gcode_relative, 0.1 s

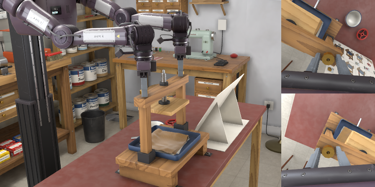R 665 -167 1091, 0 0 -100, -50 87 0, 41. L 668 145 1091, 0 0 -100, -40 92 0, 41. Base. Camera 1296 -1240 1476, -49 82 -30, 86 51 -4

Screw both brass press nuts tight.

T1 G91 G1 X-0.5 Y-0.5 Z0.1 A-0.1 B-0.1 C11.8 S41.4
T2 G91 G1 X-0.3 Y-0.3 Z-0.8 A0.0 B0.0 C11.8 S41.3
